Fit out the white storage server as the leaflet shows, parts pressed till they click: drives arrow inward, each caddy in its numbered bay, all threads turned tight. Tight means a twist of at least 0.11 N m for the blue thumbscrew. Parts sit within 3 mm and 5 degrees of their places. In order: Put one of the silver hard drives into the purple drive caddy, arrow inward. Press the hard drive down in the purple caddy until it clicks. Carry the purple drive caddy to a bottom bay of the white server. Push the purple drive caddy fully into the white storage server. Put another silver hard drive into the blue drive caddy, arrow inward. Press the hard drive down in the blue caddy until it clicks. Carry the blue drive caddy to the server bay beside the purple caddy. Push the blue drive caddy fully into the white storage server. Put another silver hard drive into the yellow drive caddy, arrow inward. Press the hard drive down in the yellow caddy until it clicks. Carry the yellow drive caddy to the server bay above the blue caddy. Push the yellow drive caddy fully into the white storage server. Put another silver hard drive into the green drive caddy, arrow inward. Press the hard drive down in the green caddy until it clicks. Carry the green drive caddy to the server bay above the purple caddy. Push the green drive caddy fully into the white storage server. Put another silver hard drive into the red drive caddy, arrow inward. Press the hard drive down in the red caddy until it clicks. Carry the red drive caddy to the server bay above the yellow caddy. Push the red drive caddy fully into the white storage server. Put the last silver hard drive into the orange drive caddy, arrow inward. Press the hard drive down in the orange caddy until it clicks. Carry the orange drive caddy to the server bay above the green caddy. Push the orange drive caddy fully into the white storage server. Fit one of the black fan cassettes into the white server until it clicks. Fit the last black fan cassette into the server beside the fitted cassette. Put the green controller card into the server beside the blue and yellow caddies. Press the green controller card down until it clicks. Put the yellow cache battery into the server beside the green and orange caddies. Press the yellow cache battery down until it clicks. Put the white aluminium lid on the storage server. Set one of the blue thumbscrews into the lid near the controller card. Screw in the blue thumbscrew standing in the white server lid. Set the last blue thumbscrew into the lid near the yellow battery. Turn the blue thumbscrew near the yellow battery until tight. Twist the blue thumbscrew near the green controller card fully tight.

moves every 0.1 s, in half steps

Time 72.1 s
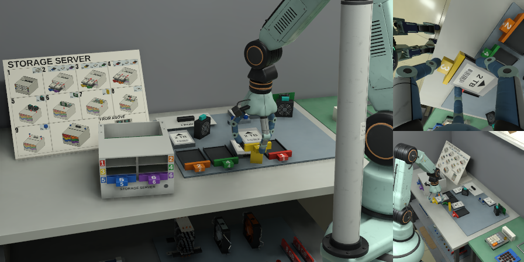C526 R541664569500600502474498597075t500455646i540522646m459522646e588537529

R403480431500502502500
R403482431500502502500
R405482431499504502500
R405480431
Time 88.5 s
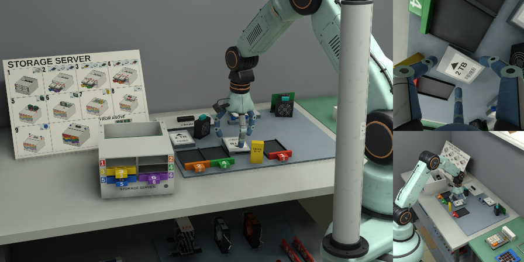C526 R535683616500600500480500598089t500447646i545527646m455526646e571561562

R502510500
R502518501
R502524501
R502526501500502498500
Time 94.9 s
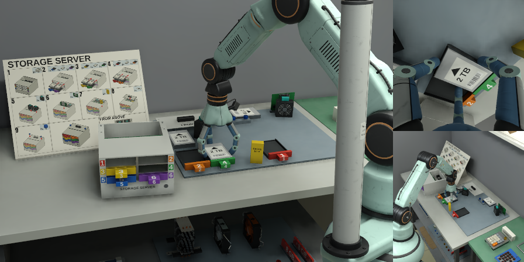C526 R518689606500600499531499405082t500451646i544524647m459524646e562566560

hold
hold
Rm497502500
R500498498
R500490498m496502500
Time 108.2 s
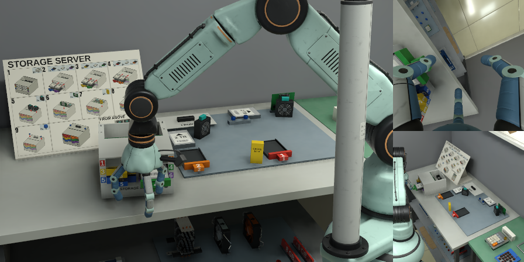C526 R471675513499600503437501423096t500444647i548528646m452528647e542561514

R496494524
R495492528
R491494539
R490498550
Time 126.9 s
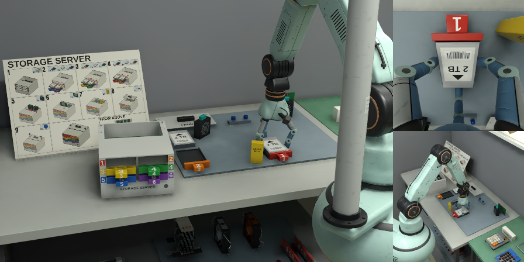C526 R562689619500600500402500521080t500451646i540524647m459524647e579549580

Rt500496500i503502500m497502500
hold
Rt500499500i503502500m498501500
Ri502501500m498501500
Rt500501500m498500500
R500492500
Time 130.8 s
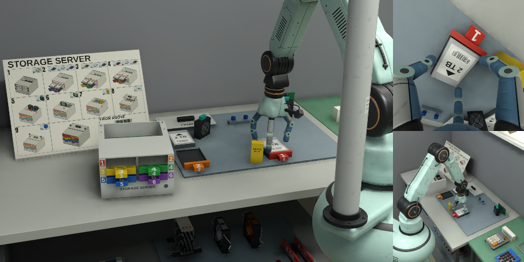C526 R561685615500600500406500465099t500442647i548528648m449529648e579546576

R512482481500470500500t500500499i505503498m496503498
R521488468500450500500t500505500i498498499m505498499
R524498463500440500500i495497500m508496500
R519504469500450500500
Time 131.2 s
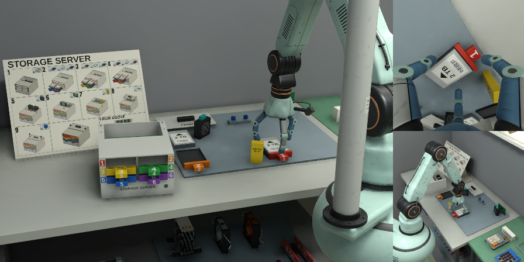C526 R565683609500600500426500433095t500446647i549528647m451528646e581543572

R514506480500468500500i498499500
R506504490500484498500
hold
hold
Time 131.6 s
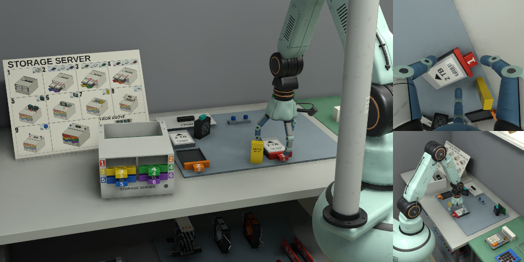C526 R566684607501600500433500425093t500446647i547527646m453527646e581542572

hold
hold
R502512500
R502524500500502500500
R502526500
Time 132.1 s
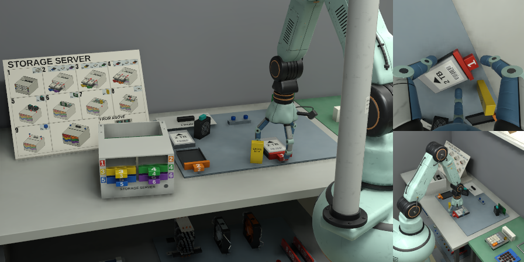C526 R566687607501600500433500426093t500446647i547527646m453527646e581544573

R500522500
R502514500
R500506500
hold
R500500500
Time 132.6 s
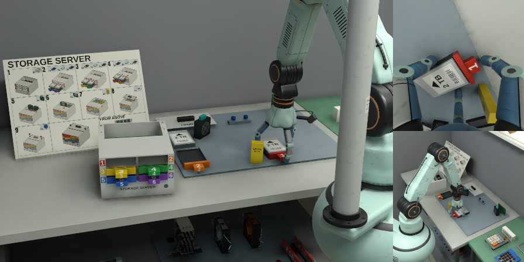C526 R566689607501600500433500426093t500446647i547527646m453527646e580546576

Rt500503500i496497500m505497500
hold
Rt500503500i496497500m505497500
Rt500504500i495498500m505497500
Rt500505500i495498500m500500501
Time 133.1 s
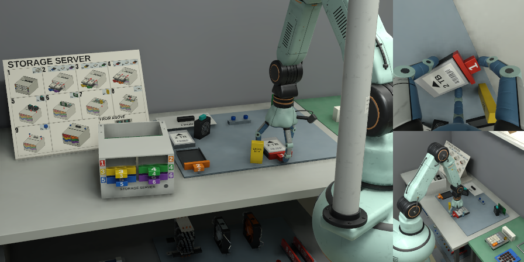C526 R566689607500600500433500426083t500450647i543524647m457525646e580546576

Ri499500500
Ri496497500m505497500
Rt500504499i492495499m510494498
Rt500505499m511493498
Ri492496499m508494499
Rt500506500i491496499m508495500
Ri489495498m509494499
Rt500507499i488494498m510493498
R500500500t500508499i487493498m512492498
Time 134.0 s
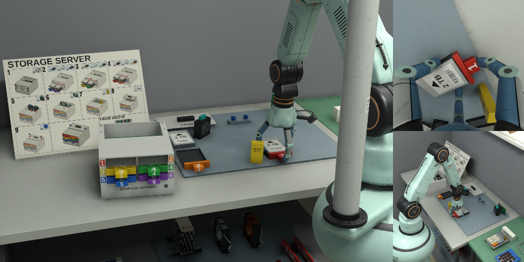C526 R566689606500600500433500426078t500453646i541523646m460524646e580545575

R500488500t500509499i486493498m513491498
R500474500t500510499i485492498m514491498
R497460497t500511498i486493497m515490497
R492448492t500513498m515490497
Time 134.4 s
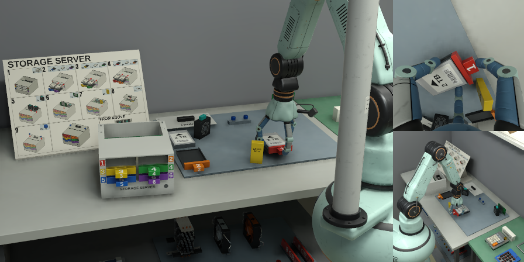C526 R566683606501600500432500426075t500453646i538522646m460523646e581542572

R479430480t500514498i486492497m517489497
R465420467500502502500t500515498i485491497m518488496
R446436449t500516497i484491496m519487495
R428454433500502500500
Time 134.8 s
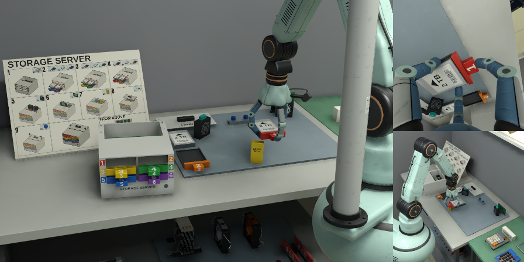C526 R557668597500600500432500427075t500453646i538522646m461523646e584533558

R417472423500502500500
R413478420500502500500
R412482418500502502500
R415484420500504502500
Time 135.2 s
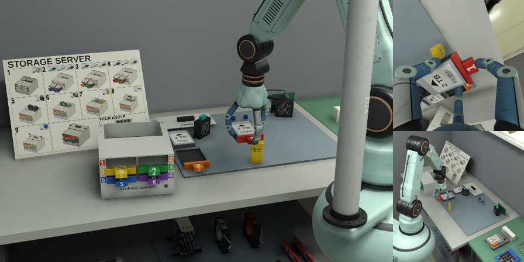C526 R538664580500600502430501428075t500453646i537522646m461523646e579531547

R415482420
R410482419500502502500
R410482419500502502500
R413482420500504502500i484490496m519486495
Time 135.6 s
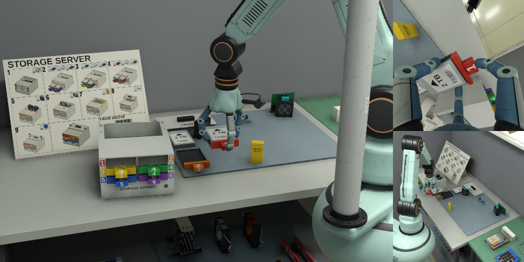C526 R518660563500600503429502430075t500453646i537522646m461523646e574531540

R412482418
R415484420498502500500
R413484420498502500500
R410486419500504502500
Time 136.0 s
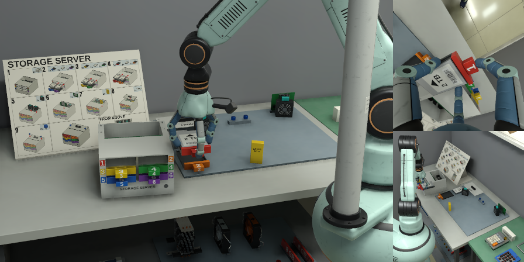C526 R500656545501600503427502432075t500453646i537522646m460523646e565534534

R413494420
R412498418500502502500m518485495
R410502419500502502500
R413508422500502502500
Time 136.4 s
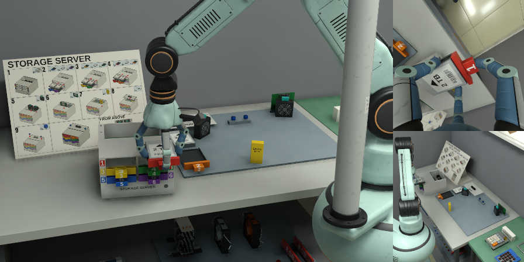C526 R480656527500600504426503433075t500453646i537522646m460523646e553541527

R416524424500502502500
R418540427500504502500
R429542443
R437538462
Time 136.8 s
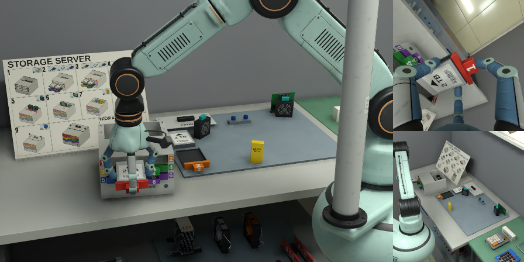C526 R465663514500600504424503435075t500453646i537522646m460523646e538553520

R462522495
R483506523
R496498524i485489496
R500498510
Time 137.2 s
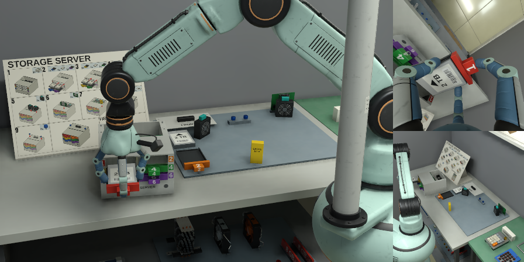C526 R459666516500600504424502435075t500453646i537521646m460523646e534558520

hold
hold
hold
R499498513502500501500
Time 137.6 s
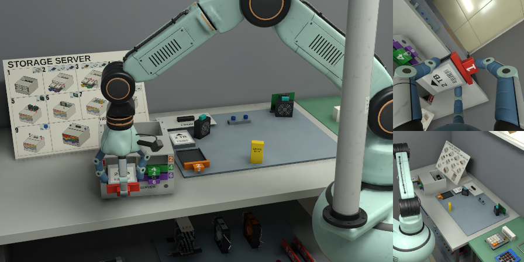C526 R459666516499600504424502435075t500453646i537521646m460523646e535558520

R497498521505500503500
R496498526
R496498526502500501500
R495498528i486490497m518484494
